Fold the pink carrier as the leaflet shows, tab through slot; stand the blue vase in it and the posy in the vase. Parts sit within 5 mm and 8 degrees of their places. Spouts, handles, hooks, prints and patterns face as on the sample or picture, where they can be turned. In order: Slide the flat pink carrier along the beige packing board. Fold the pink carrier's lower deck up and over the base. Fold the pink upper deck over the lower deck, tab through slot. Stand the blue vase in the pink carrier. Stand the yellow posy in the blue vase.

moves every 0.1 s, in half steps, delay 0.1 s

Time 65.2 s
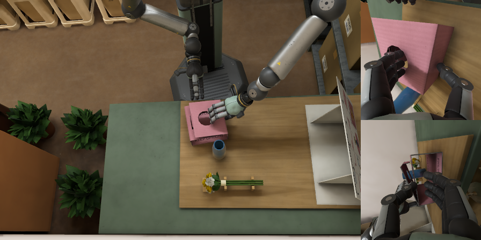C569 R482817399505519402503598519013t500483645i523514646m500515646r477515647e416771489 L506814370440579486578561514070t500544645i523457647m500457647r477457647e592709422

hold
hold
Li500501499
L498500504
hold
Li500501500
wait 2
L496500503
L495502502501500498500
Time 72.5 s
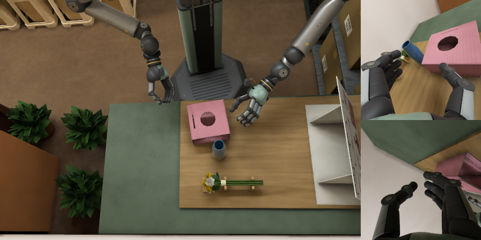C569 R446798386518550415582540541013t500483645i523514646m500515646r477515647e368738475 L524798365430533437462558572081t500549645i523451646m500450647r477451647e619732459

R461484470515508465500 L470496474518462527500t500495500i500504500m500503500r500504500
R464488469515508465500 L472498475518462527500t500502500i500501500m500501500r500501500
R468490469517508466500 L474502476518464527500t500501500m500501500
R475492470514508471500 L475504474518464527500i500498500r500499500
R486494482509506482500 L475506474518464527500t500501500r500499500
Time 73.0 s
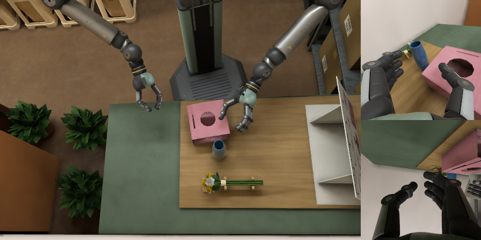C569 R437795377529555422592506538013t500483645i523514646m500515646r477515647e357715461 L516798357447531421427530561079t500549645i523453646m500452647r477453647e610743459

R495496496 L474506476518464527500i500499500
L475506474518462527500e440538491
L478508476516466526500e441532489
L486504487510478516500
R502500501 L497500496
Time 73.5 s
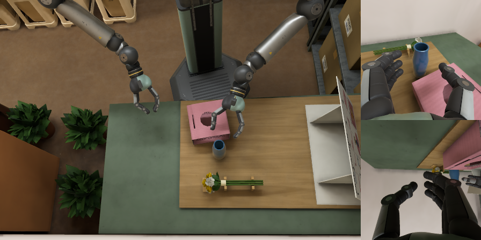C569 R435795375530555423593500536013t500483645i523514646m500515646r477515647e357711459 L510800350466534412407501536080t500549645i523452647m500452647r477453647e595754458

hold
hold
hold
hold
R501496503
R503496504 L502496501
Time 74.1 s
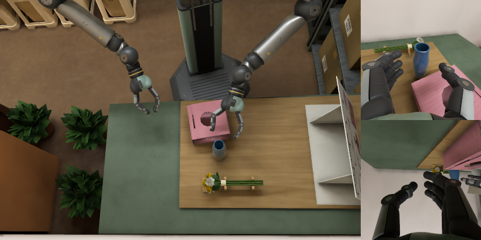C569 R436795375530555422593500536013t500483645i523514646m500515646r477515647e357711459 L510800350468534412406500534080t500549645i523452647m500452647r477453647e594755458

hold
hold
hold
Ri500501500m500501500r500501500
Rt500491503i500513503m500509503r500513503
Rt500475506i500540505m500528505r500540505
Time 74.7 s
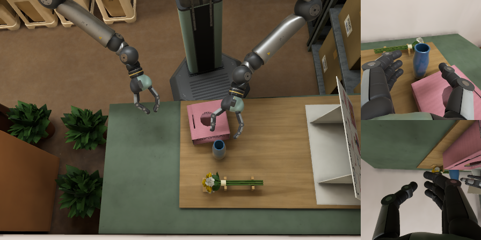C569 R436794375530555422593500536014t500483645i523515647m500515646r477515647e357711459 L510800349468534412406500535080t500549645i523452646m500452647r477453647e594755458

Rt500457504i500566495m500544503r500566495
Rt500452499i500571482m500547498r500571481
Rt500462496i500550479m500535495
Rt500478495i500526485r500525485
Rt500486495i500511492r500512491
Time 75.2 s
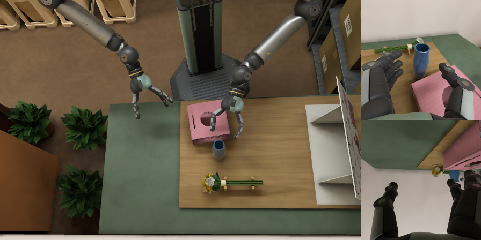C569 R436794375530555422593500536118t500433648i523595635m500569648r477594635e357711459 L510800349468534412406500535080t500549645i523452646m500452647r477453647e594755458

Rt500492497i500506495m500503499
Rt500496498i500502498 L500500500t500498500i500502500m500501500r500502500
L492506485t500495500i500505500m500505500r500505500
Ri500502498 L484512468i500505500
Rt500499500 L483514461i500505500m500505500r500504500
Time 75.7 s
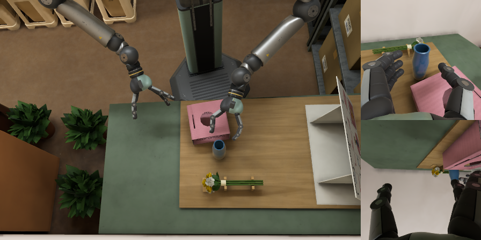C569 R436794376530555422593500536126t500425645i523600632m500574647r477602629e357711459 L509801347468534412406500535075t500547645i523455646m500454647r477455647e592755457

L487514463
L488512465t500498500m500502500
L489510468t500498500r500502500e469496472
L495506482t500493500i500504500m500504500r500504500
L500502496t500499500i500501500m500501500r500501500
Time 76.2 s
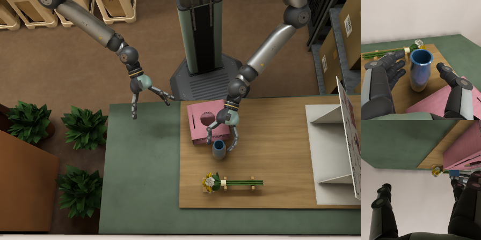C569 R436794375530555422593500537126t500424645i523601631m500574647r477602629e357711459 L505805337468534412406500534068t500544645i523458646m500458647r477458647e583756450

Li500499500
Lt500499500i500502500m500502500r500502500
Lt500495500i500505500m500505500r500505500
Lt500495500
Lt500495500i500505500m500505500r500505500
Lt500495500i500505500m500505500r500505500
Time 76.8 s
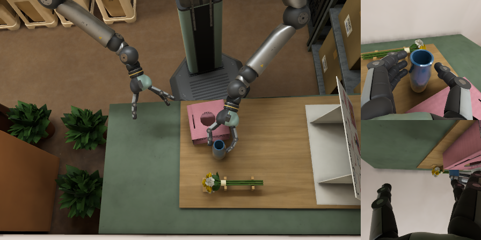C569 R436794375530555422593500537126t500424645i523601631m500574647r477602629e357711459 L505805336468534412406500535057t500538645i523464647m500463647r477464647e582755450

Lt500495500i500505500m500505500r500505500
Lt500495500i500505500m500505500r500505500
Lt500495500i500505500m500505500r500501500
Lt500495500i500505500m500505500r500499500
Lt500500499i500505500m500505500r500499500
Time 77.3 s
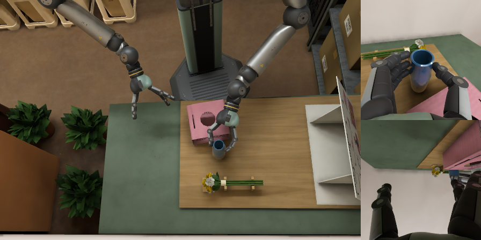C569 R436794375530555422593500536126t500424645i523601631m500574647r477602629e357711459 L505805336468534412406500535046t500533645i523470647m500470647r477468647e582755450

Li500505500m500501500
Li500505500
Li500505500m500500499
Li500505500
Lt500497500i500501500m500503500r500502500
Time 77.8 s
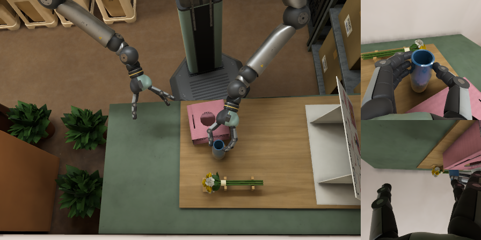C569 R436794375530555422593500537126t500424645i523601631m500574647r477602629e357711459 L505805336468534412406500534046t500534644i523476647m500470647r477467647e582755450

Lt500490498i500504498m500506499r500505499
Lt500484496i500507497m500509498r500508498
Lt500484496i500508497m500509498r500508498
Lt500484497i500509498m500510498r500508499
Li500508498
hold
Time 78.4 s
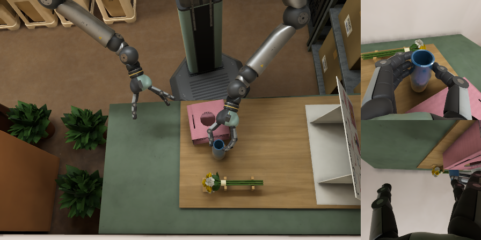C569 R436794375530555422593500537126t500424645i523601631m500574647r477602629e357711459 L505805336468534412406500535042t500531644i523477646m500472646r477469646e582755450

Lt500485496
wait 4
L503500504
hold
hold
Rt500504500i500501499m500497500 L501484503
Rt500507500m500493500 L501462503
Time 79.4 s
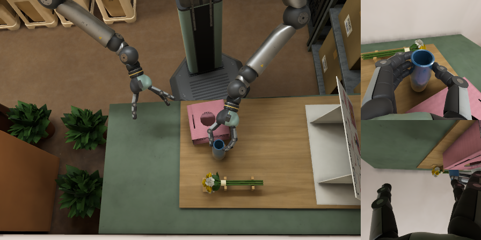C569 R436794375530555422593500536126t500424645i523601630m500574647r477602629e357711459 L505805337468534412406500535042t500531644i523477646m500472647r477469647e582755450

Rt500510500m500491500 L502432501499502502500
Rt500511499m500490499 L503410504499504502500e538472490
Rt500510499i500502498m500490499 L500400509500508500500e544466488
Rt500508500m500489500 L498402519498510499500e542468491
Rt500506500m500489500 L491422542500510500500e538480505
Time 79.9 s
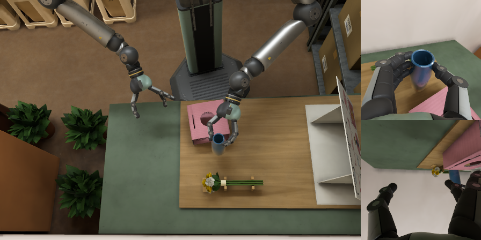C569 R436794375530555422593500536102t500439645i523600631m500559646r477602629e357711459 L504785338464535413408500538042t500531644i523477646m500472647r477469647e591750448

Rt500506500m500489500 L483444563500510500500e533490514
Rt500506500m500495500 L477476580500510500500e524504525
Rt500507500m500495500 L473500589499510502500e517512533
Rt500508500 L474516590499508502500e512516535
Rt500499500m500495500 L478516583497508501500e509516531
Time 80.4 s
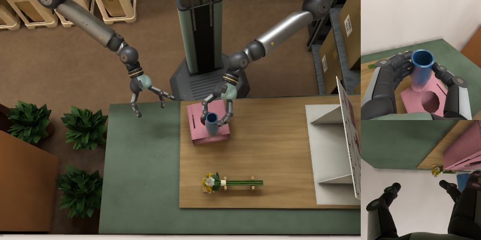C569 R436794375530555422593500537083t500446645i523600631m500547647r477602629e357711459 L498777357456535417411500546042t500531644i523477646m500472647r477469647e599749454

Rt500503500i500500499m500489500r500497503 L481514566500508500500e506512525
Rt500500499i500503498m500499500r500500499 L487508549500506500500e503510517
Rt500504499m500502500 L494504526e500504509
Rt500504500i500503498m500505500r500501499 Le499502502
Ri500504497r500504496
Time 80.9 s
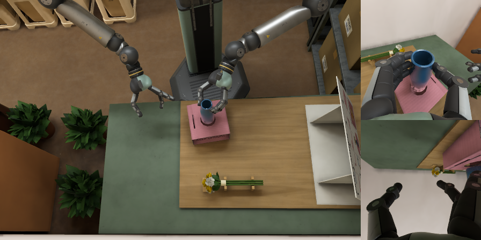C569 R436794375530555422593500536076t500450645i523600631m500543647r477600632e357711459 L494780370453535419414500551042t500531644i523477646m500472647r477469647e601752460

Ri500502498r500504496
hold
Ri500501499r500502498 L504504502502500501500
L504510502504500500500
L504512502504500500500
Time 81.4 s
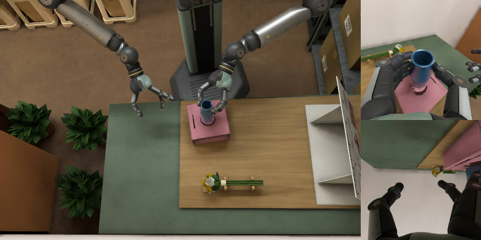C569 R436794375530555422593500537075t500452645i523601631m500545647r477599632e357711459 L495781369453536419414500551042t500531644i523477646m500472647r477469647e601752460

L502512501
L501514503
L501516503
L503528504
L503540504e489508504
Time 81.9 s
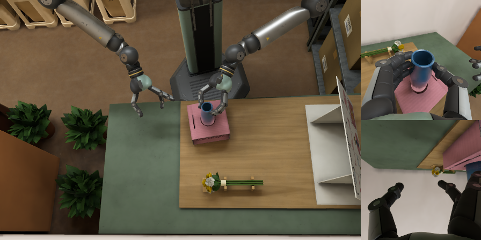C569 R436794375530555422593500537075t500452645i523601631m500545647r477599632e357711459 L495786369453537420414499551042t500531644i523477646m500472647r477469647e600753460

L503548504e488510503
L500550504e485512504
L500548504e484514506
L501540503e485510504
L503530504e488508501
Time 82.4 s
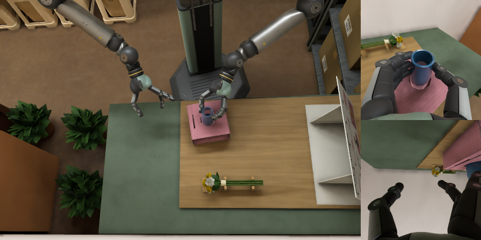C569 R436794375530556423593500537075t500452645i523601631m500545647r477599632e357711459 L495800369453537420414499551042t500531644i523477646m500472647r477469647e597756462

L501518503
L501512503
L501508503
hold
hold
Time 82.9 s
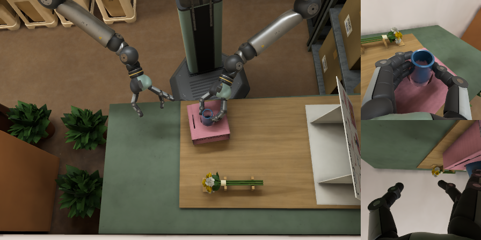C569 R436794375530555422593500537075t500452645i523601631m500545647r477599632e357711459 L494805369452537420414499551042t500531644i523477646m500472647r477469647e594758463

hold
R492478471501518489500t500503500m500497500 L504500502t500492498i500504499m500505499r500504499
R482458440501538480500t500506500m500493500 Lt500499500i500501500m500501500r500501500
R488454423501544476500t500509500m500490500 Lt500501500i500499500m500499500r500499500
R505460420501544476500t500510500m500488500 Lr500499500
R525466421501544474500t500511500m500495500e545600490 Lt500500499i500499500m500499500r500498500
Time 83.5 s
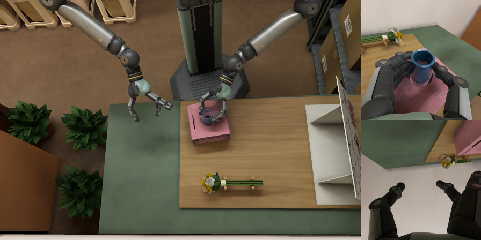C569 R433788364519553417598488515065t500457645i523601631m500539647r477599632e358715458 L495805369453537420414499551045t500533645i523477647m500471647r477468647e594758463

R546474422502542472500t500504500m500495500 Lt500501500i500498500m500498500
R563486428503540470500t500505500 Lt500504500i500495500m500494500r500495500
R573494435503538470500t500503499i500501499m500494499 L502496505t500509500i500488500m500491500r500492500
R581502442502538468500t500502500m500499500 L508486515t500513500i500484500m500489500r500490500
R588508447503538466500t500503499m500496499 L518474527t500509500i500486500r500492500
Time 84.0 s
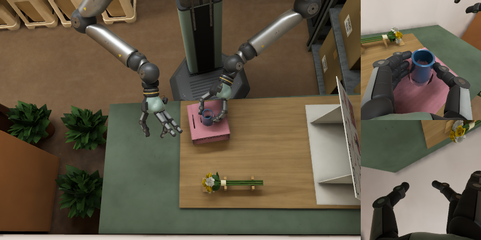C569 R445783343500553415590463477048t500466645i523601631m500531647r477599632e378747452 L495805369453537420414499551053t500537645i523471647m500466647r477464647e595757463

R589512454505534467500t500501500i500503497m500501500r500504496 L539464534t500504500m500495500r500496500
R591516455506534465500i500503497 L561462534r500499500e563470526
R591520459507534463500 L584474525500500504500e572458530
R592522460508532464500i500503497 L601484511500500509500m500499500e574452536
R589526463509530462500 L608492501499500511500e567450537
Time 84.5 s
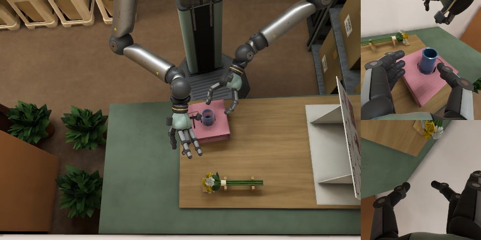C569 R468788329491560420560439448045t500467645i523600631m500530646r477599632e412762436 L508797377452537420414498550069t500545645i523458647m500458647r477457647e608751470

R587532462512530461500 L609498495498500513500e560452533
R582536464514528462500 L606504491498500513500e548456530
R578538462514526462500 L607506490500500513500e540460528
R571544463516526463500 L603506490500500513500e533466525
R563550466517522466500 L596508491498500513500e524472518
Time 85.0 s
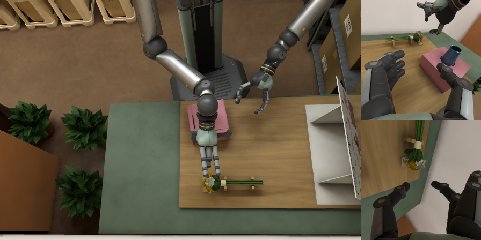C569 R493797318493572431519433428045t500467645i523600631m500530646r477599632e447764430 L538797375449531420414488550069t500544645i523458647m500457647r477457647e624738479

R547550472511514477500 L581506493499500511500e515480514
R527544477505506489500 L558502495501500507500
R506526487 L527500500
R496506498499500497500
L496498503
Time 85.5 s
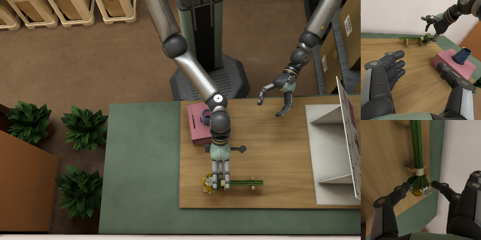C569 R505810311499579438499438421045t500467645i523600631m500530646r477599632e464757426 L557799373446526420416481550069t500544645i523458647m500457647r477457647e628733483

hold
hold
hold
R494498499 L496498498
R492498498
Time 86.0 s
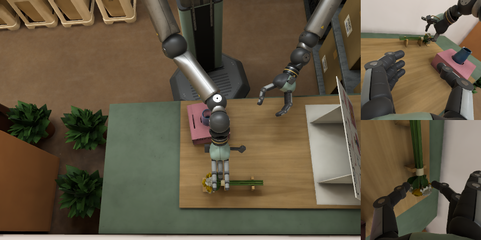C569 R504810311499578438498438422045t500467645i523600631m500530646r477599632e464757426 L557799373446526420416481550069t500544645i523458647m500457647r477457647e628733483

R494498499
hold
hold
R497512492t500501500i500502498m500499500r500503497
R497526483
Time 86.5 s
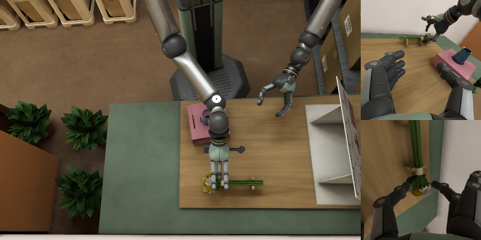C569 R504810311499578438498438422045t500467645i523600631m500530646r477599632e464757426 L557799372446526420416481550069t500544645i523458647m500457647r477457647e628733483

R498528481t500505499i500501499m500493499r500502498
R500524482t500503500i500503497m500498500r500504496
R498522481t500503500i500502498m500496500r500504497
R499518484t500500501i500503497m500500501 L496498503
R503514490t500503500m500497500r500504496
